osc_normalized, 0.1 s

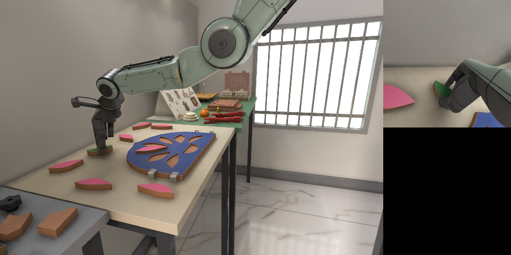R 523 574 24, -4 13 -99, 96 28 0, 18, tips 20 28 148, 20 79 150, 8 52 86, -13 48 76. Base. Camera -261 410 302, 94 -20 -28, -22 -98 -4

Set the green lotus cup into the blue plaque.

[0.000, 0.000, 0.041, 0.000, 0.000, 0.000, 0.95, 0.000, 0.000, 0.000, 0.000, 0.000, 0.000, 0.000, -0.001, -0.007, 0.000, -0.003, -0.006, 0.000, 0.000, 0.000]
